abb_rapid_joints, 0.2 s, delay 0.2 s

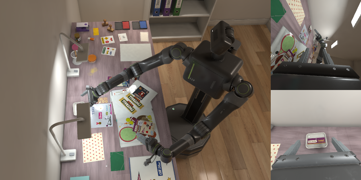R joints 26 40 65 11 -55 36, 654 -610 99, 58 -46 -67, -62 -78 0, 110. L joints 51 -5 48 78 -77 11, 644 -113 209, -1 -98 -21, 3 -21 98, 46. Torso joints 701. Camera 1161 189 1596, -46 -32 -83, -63 77 5
T_ROB_R: MoveAbsJ [26.3,40.4,65.2,11.0,-55.0,36.2], vmax, fine, tool0;
T_ROB_R: g_MoveTo 110.0;
T_ROB_L: MoveAbsJ [50.9,-5.1,47.7,78.1,-77.4,11.3], vmax, fine, tool0;
T_ROB_L: g_MoveTo 45.9;
Set_torso [700.7];

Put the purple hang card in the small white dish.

T_ROB_R: MoveAbsJ [20.5,44.4,83.8,13.3,-67.8,41.1], vmax, fine, tool0;
T_ROB_L: MoveAbsJ [51.2,-5.1,47.2,78.1,-77.4,11.1], vmax, fine, tool0;
T_ROB_L: g_MoveTo 99.4;
